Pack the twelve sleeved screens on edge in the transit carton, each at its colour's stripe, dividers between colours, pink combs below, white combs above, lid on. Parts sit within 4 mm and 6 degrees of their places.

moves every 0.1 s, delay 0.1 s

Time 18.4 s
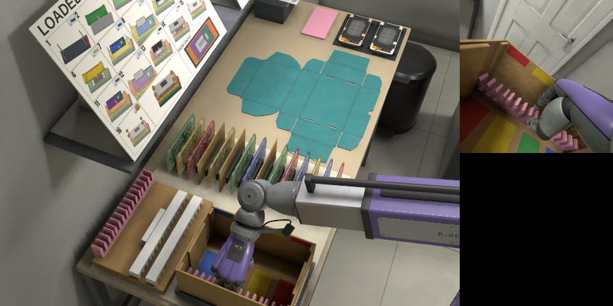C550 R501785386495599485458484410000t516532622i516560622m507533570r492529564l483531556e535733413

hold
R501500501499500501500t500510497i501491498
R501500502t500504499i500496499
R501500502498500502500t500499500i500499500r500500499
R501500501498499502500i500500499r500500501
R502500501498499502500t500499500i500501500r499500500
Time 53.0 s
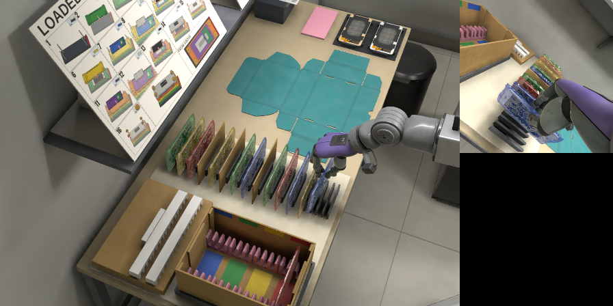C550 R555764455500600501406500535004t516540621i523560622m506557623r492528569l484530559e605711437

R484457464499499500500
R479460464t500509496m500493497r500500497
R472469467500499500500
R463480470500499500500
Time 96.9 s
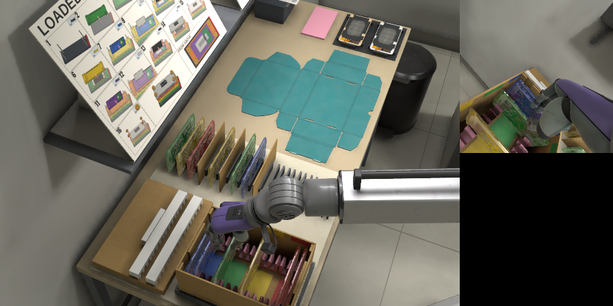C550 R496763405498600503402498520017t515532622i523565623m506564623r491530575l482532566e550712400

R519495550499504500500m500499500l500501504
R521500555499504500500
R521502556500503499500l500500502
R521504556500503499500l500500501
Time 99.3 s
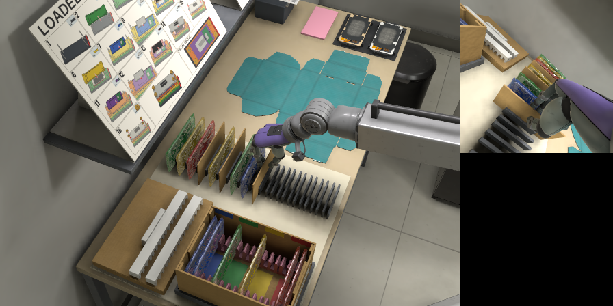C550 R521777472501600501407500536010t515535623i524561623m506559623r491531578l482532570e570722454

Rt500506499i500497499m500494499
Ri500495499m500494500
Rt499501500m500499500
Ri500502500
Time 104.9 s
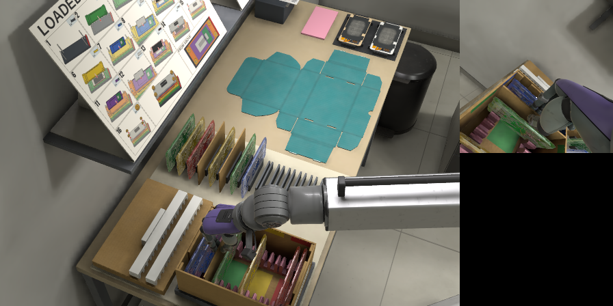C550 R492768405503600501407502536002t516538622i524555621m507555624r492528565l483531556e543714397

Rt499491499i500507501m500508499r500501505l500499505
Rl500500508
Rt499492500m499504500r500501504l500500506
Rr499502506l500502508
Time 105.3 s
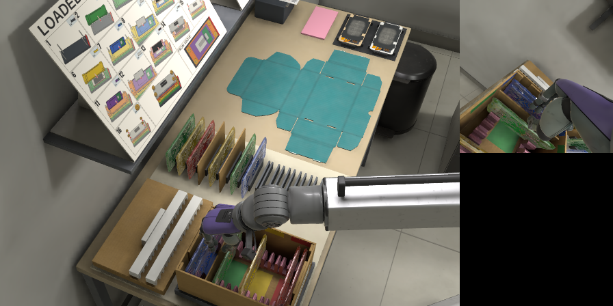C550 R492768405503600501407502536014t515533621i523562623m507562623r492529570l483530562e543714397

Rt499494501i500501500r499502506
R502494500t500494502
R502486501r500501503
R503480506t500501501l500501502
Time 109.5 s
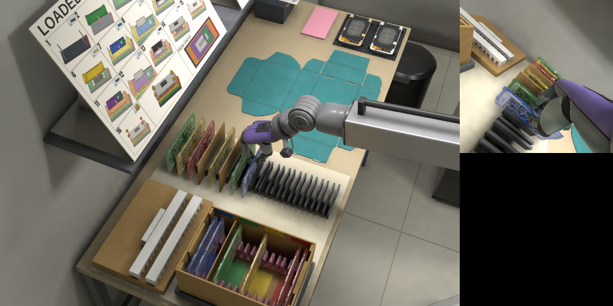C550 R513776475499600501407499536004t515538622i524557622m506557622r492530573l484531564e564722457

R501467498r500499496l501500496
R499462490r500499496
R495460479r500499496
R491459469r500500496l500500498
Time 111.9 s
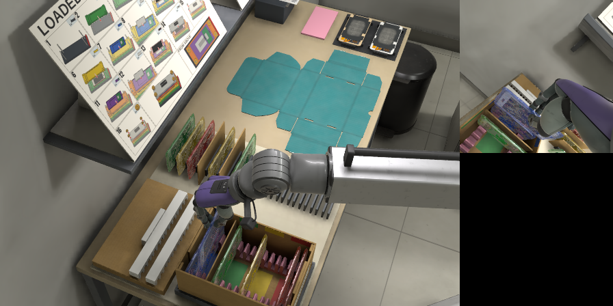C550 R489745406500600500405499531004t515538622i524557622m506557622r492528565l483531556e542695400

R502505500500505498500
R502515499500505498500
R502524500500503499500
R501532500
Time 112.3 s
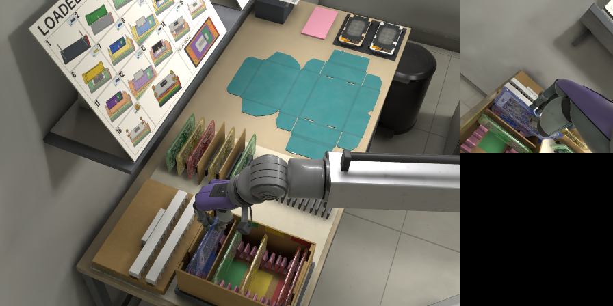C550 R489749406502600500407502536004t515538622i524557622m506557622r492528565l483531556e541697399

R501535501
R501532500
R501525500t502510496i498493498
R501519500
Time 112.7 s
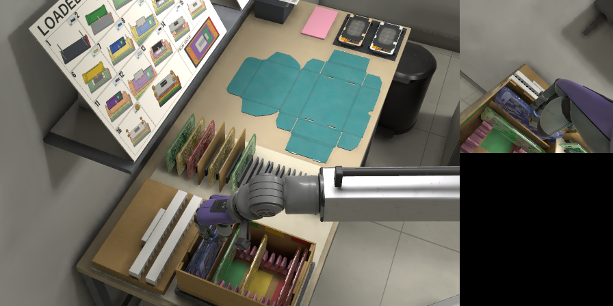C550 R489762406502600500407502536004t515538622i524557622m506557622r492528565l483531556e540708399

R502515500
R502508501
hold
R501498500
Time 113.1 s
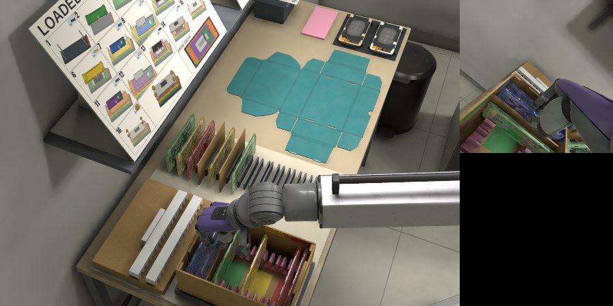C550 R489768406502600500407502536004t515538622i523557622m506556622r492528565l483531556e540714399

hold
hold
R501499501t501505498i500497499m500497499r500500499
R501500501t499500500i500499500m500501500r500501500
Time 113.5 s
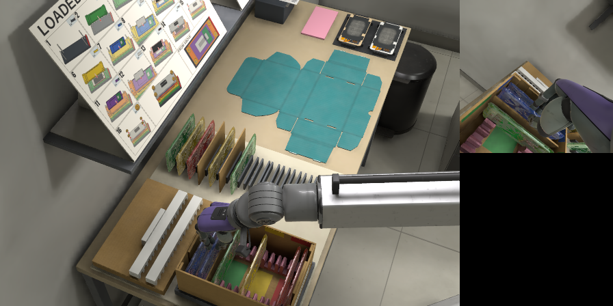C550 R489768406502600500407502536004t515538622i523557622m506556622r492528565l483531556e540714399

Rt500499500i500501500r499500500
Rm500501500r500500499
Rt500499500i500501500m500501500r500500499
Ri500502500m500501500
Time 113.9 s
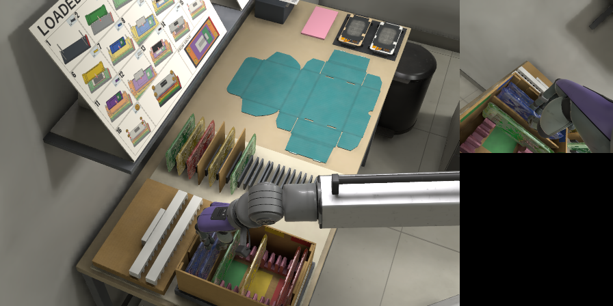C550 R489768406502600500407502536007t515536622i523558622m507558622r492528565l483531556e540714399

Rt500498500i500503500m500502500
Rt500497500i500504500m500504500r500500503l500499504
hold
Rr500500503
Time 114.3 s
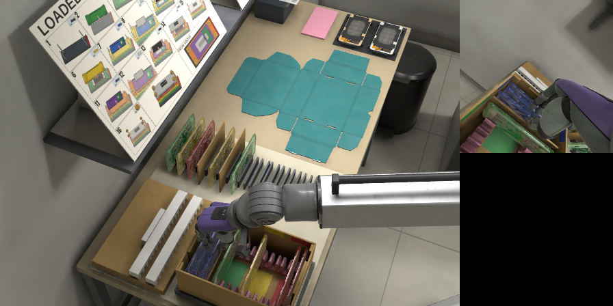C550 R489768406502600500407502536012t515534622i523561622m507560622r492528567l483530558e540714399

Rr500501502l500500502
R501494500t501498500l500501502
R501486500r499500501
R503479505r499500502l500500502
R505478514r499501503l500500504
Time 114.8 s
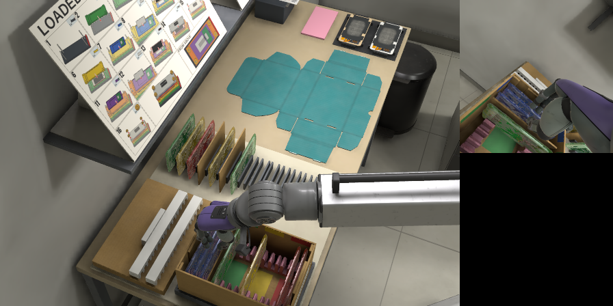C550 R489766406502600500407502536015t515532622i523562622m507562622r492529570l483530561e540713399

R508485529m500501500r500501503l499502508
R511492543i500500501r500501503
R514499554500500501500r500501503
R515501556t499500500r500501503
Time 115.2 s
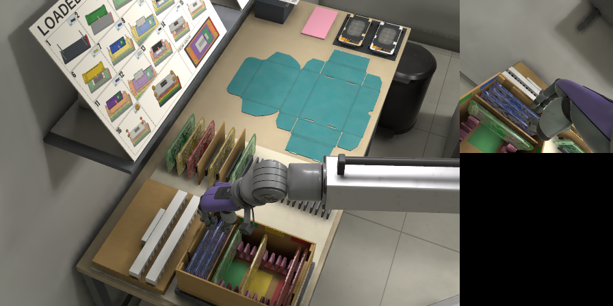C550 R491760416502600500407502536016t516532622i523563622m507563622r492530574l482531567e543708408

R515503557l500501502
R515504555
R515507555r500500501
R515508555l501500501
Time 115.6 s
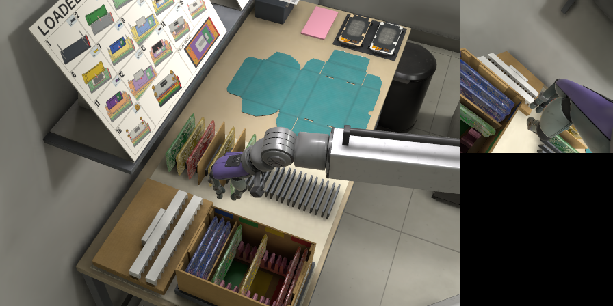C550 R497762439501600500407501536016t515532622i523563623m507563622r492531577l481532570e548709427

R514509555500500501500
R514510555
R514510552
R513508546
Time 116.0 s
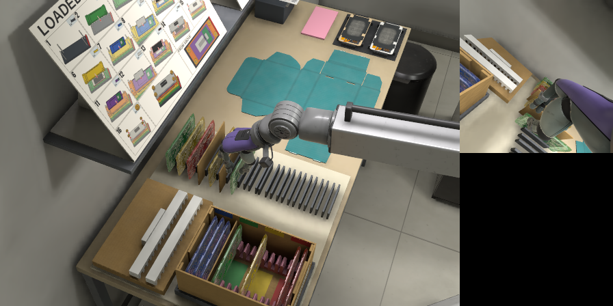C550 R502766461500600500407501536016t515532622i523563623m507563622r492531578l482532570e553713446

R511506538
R508504528
R505502518
hold
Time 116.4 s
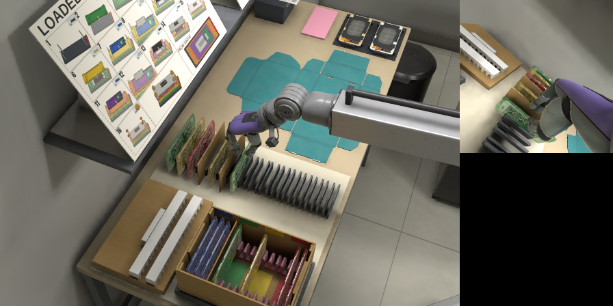C550 R505769477500600500407500536016t515532622i523563623m507563622r492531578l482532570e555716460

R502499502
hold
hold
R503505499501499501500
R504512498
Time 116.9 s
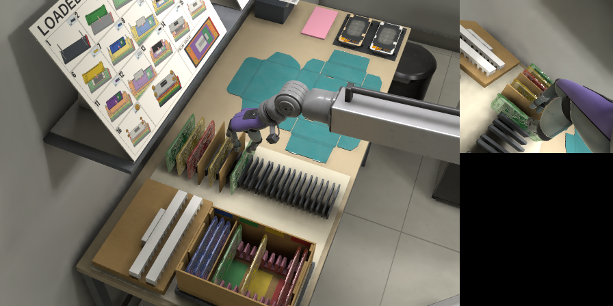C550 R506769479500600500407500536016t515532622i523563623m507563622r492531578l482532570e556716461

R504516498
R502515499t500501500i500498499
R501510500t500504501i500495499m500496501
R501504500t500504500i500496499
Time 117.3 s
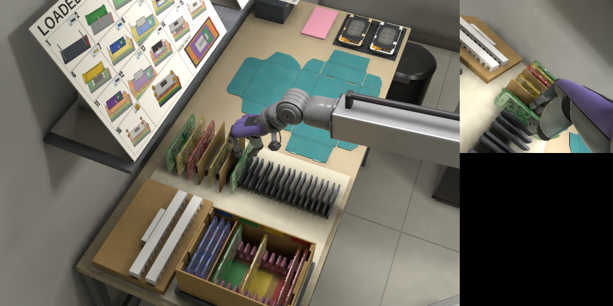C550 R507775478500600501406499535015t515532622i523562623m507563622r492531578l482532570e557721461

Rt500505500i500499500m500496500
Rt500505500i500505501m500494500
Rm500494500
Rt500502500m500499500
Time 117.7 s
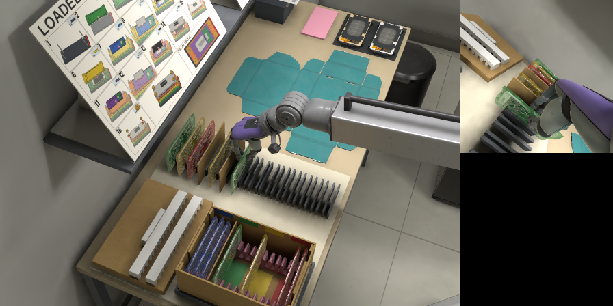C550 R507777478500600501406499535007t515537622i524560622m507558623r492531578l482532570e557723461

Rt501505498i500497500m499498499r500500499
Rt501509496i500494499m499496497r500499496l501499497
Rt501512494i499493498m499493496l501499496
Rt501510496r500499496l502499496
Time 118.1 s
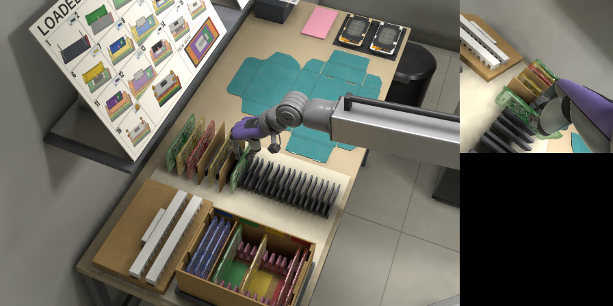C550 R507777478500600501406499535005t515539622i524561622m506558624r492531578l482532570e557722461

Rt501511496i499495499m500491496r500499496l502500496
R502493500r500499496l502500496
R502484500r500499496l501499496
R502474499r500499496l500499496
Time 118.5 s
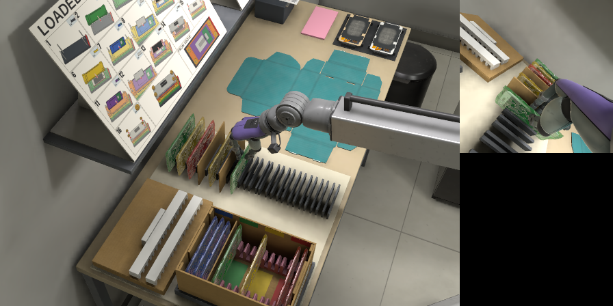C550 R507776478500600501406499535004t515539622i523559622m507557623r492530573l484531564e557722461

R502467496i500497499r500499496l500499496
R504462486r500499496
R506461473500499500500r500499496l501500498
R508460462
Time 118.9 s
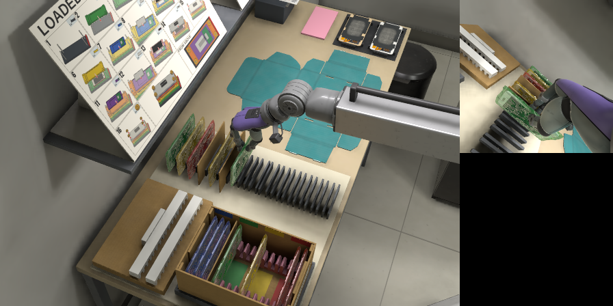C550 R507765476500600501406499535004t515539622i524558622m507557623r492528569l483530559e558712459

R509460457499499500500r500500497l500501499
R508461454499499500500
R506466452500498500500
R503476449r500500497
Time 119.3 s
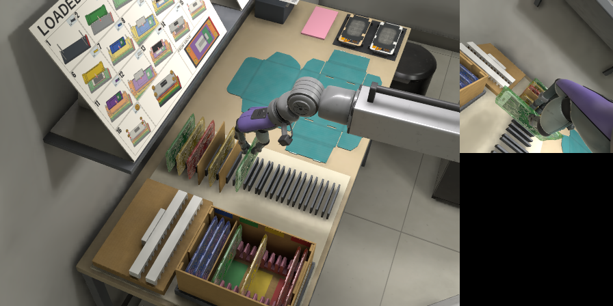C550 R510749459499600500406499534004t515539622i524558622m507557623r492528566l483531557e562699444

R499486446
R495494443499499500500
R493498440499498499500
R493501440
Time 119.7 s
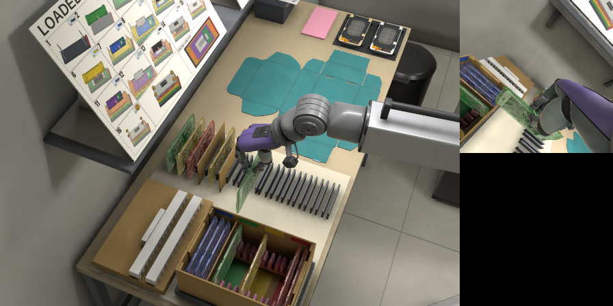C550 R510743438499600501406499533004t515539622i524558622m507557623r492528564l483531557e562693426

R493501440500499500500
R493501443500499501500
R494500448
R495500457499499500500
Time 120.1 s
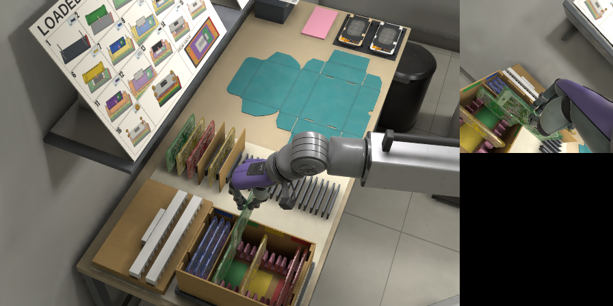C550 R506744414500600501405499531004t515539622i524558622m507557623r492528564l483531557e559694406

R497500468
R498500480499499500500
R500499492
hold
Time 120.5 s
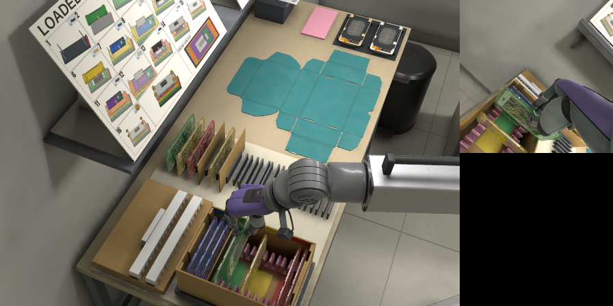C550 R504744400500600501405500530004t515539622i524558622m507557623r492528564l483531557e558694395

hold
hold
R500505500500502499500
R499514501500503499500
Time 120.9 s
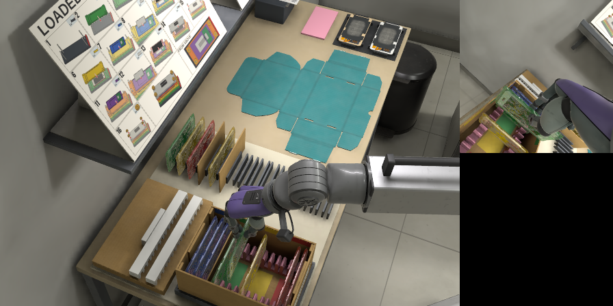C550 R504744400500600500405500530004t515539622i524558622m507557623r492528564l483531557e558694395

R499526501500503499500
R500534501
R501536500
R501533500
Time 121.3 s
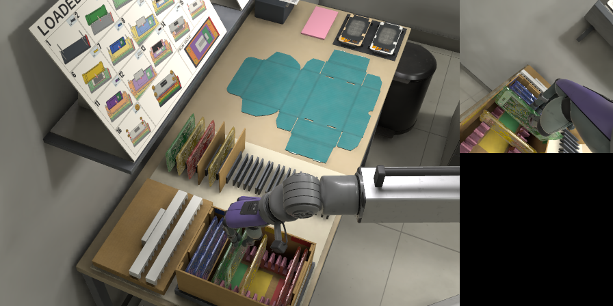C550 R504756400501600500406501533004t515539622i524558622m507557623r492528564l483531557e556702394

R501525500
R501519500
R502516500
R502514500
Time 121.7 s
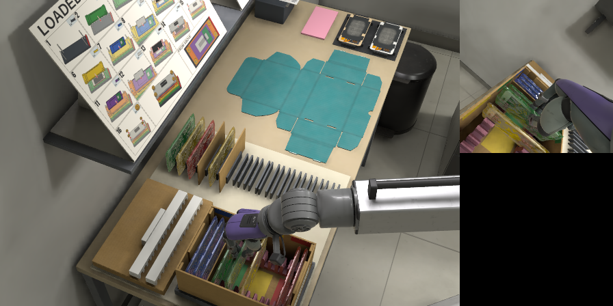C550 R504766400501600500406501533004t515539622i524558622m507557623r492528564l483531557e556712394

R501508501
hold
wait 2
R501500500t500506498i500499500m499496499
Rt499500500i500499500m500501500r500500501
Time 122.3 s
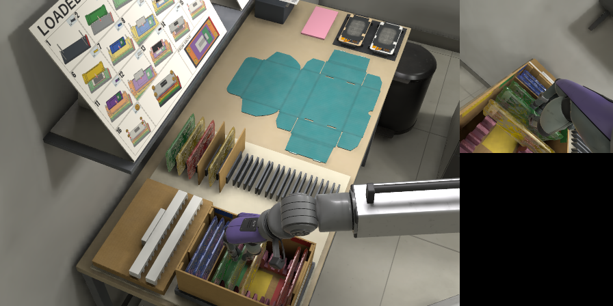C550 R504769400501600500406501533004t515539622i524558622m507557623r492528564l483531557e556715394

Rt500499500i500501500r500500501
Rr500500499
Rt500499499i500501500m500501499r500500499
Rt500499500i500502501m500501500
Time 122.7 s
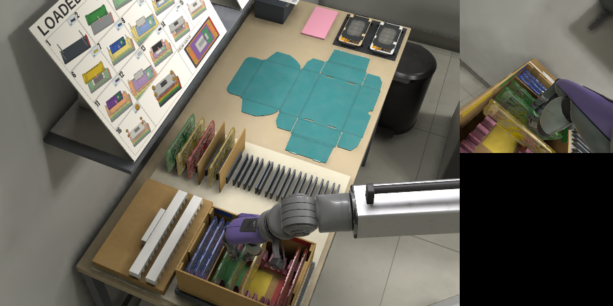C550 R504770400501600500406501533007t515537622i524559622m507558623r493528565l483531557e556716394

Rt500496500i500504501m500504500
Rt500496500m500504500r500500502l500500502
Ri500502500r499500505
Rt500498500r499502508l499500509
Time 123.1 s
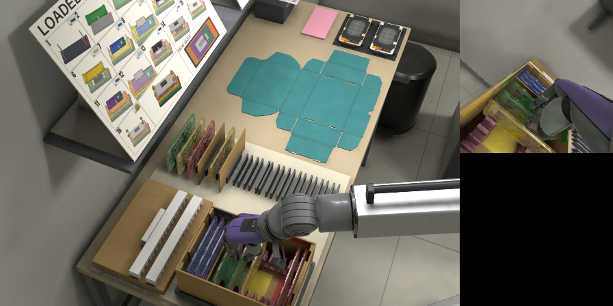C550 R504770400501600500406501533013t515534622i524563623m507562623r493528565l483531557e556716394

R501494500m499501500r499501506l500500506
R501486500l500501506
R501478503r500501503
R501474510r500501503l500501502
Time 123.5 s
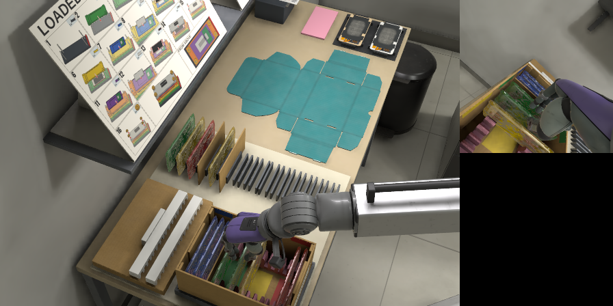C550 R504768400501600500406501533016t515532622i524563623m506563623r492529573l482531564e556714394

R500478523r500501503l500501502
R499488539r500501503l500501505
R498497552
R498500556500501501500l500501502
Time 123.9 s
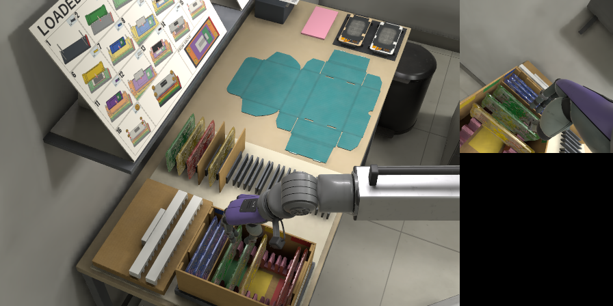C550 R503760408501600500406501533016t515532622i524563623m506563623r492530577l482532567e556707401

R498501556l500500501
R498502557l500500501
R498504556
R498506556
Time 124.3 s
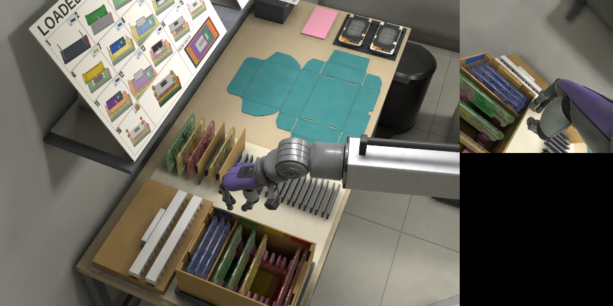C550 R502761431501600500406501534016t515532622i524563623m506563623r492531578l482532570e554708420

R498507556
R498508556500501500500
R499509556
R499509555501501501500
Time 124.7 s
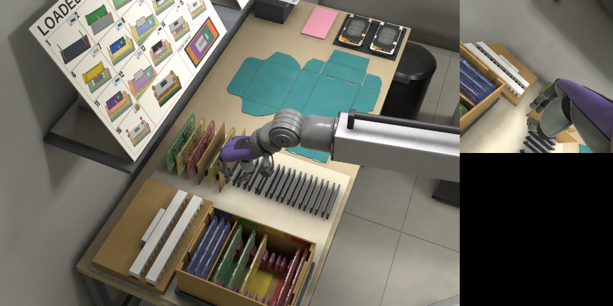C550 R500764453501600500406501534016t515532622i524563623m506563623r492531578l482532570e552711440

R499508552501501501500
R499507546
R499505537
R500503528
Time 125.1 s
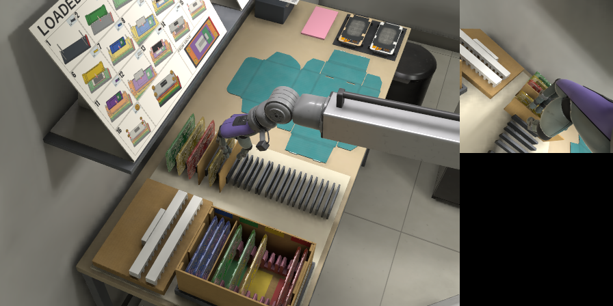C550 R499768474500600500406500535016t515532622i524563623m506563623r492531578l482532570e550715457

R500501518
hold
R501499502
hold
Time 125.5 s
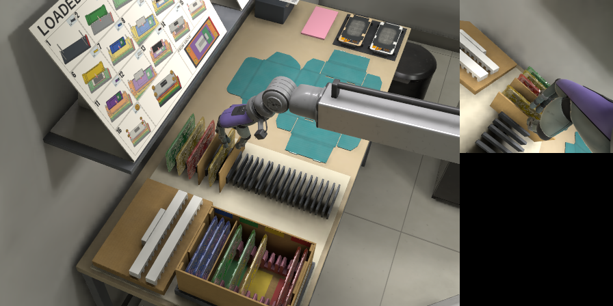C550 R499769482500600500406500535016t515532622i524563623m506563623r492531578l482532570e549716465

hold
R502506499
R503513498500501501500
R503517498
R502515499t500502500m500499500
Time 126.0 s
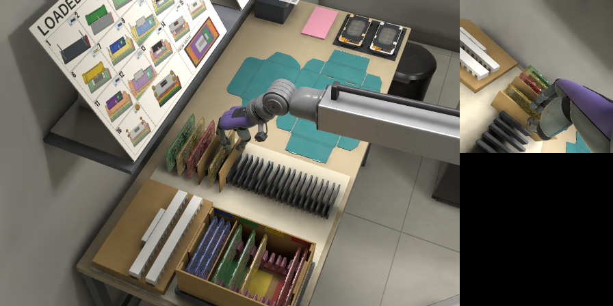C550 R499772481500600500407500536016t515532622i524563623m506563623r492531578l482532570e549718464

R501509500500500500500t500505500i500497500m500495500
R501504500
Rt500504500m500496500
Rt500504500i500497499m500495500
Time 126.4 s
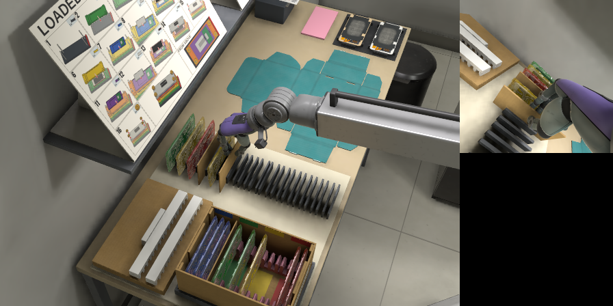C550 R499777481500600500407500536010t515536622i524561623m506560623r492531578l482532570e549723464

Rt500504500i500496499m500495500
Rt500504500m500496500
Rt500504500i500501500m500496500
Rt500499500m500500499
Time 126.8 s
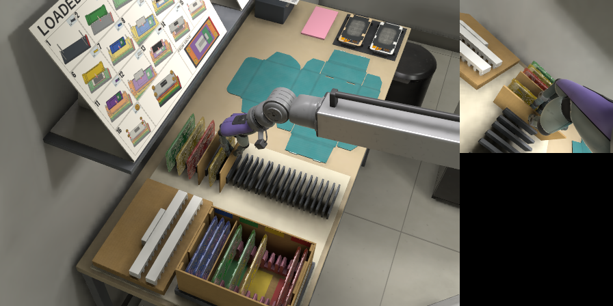C550 R499777481500600500407500536002t515539622i524557622m506555623r492531578l482532570e549723464

hold
Rm500500499
Rt500501499i500504501
Rt501506498i500503501m500498499r500500499
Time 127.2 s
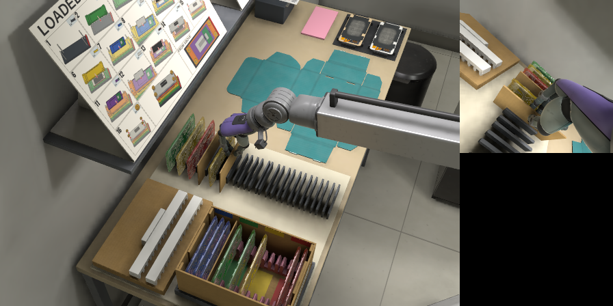C550 R499777481500600500407500536004t515538622i524559622m506555623r492531578l482532570e549723464

Rt501511496i499500500m500495498r500499496l501499497
Rt501513495i499497499m500494497l501499496
Rt501511496m499493497r500499496l502499496
Rt501509497r500499496l502499496
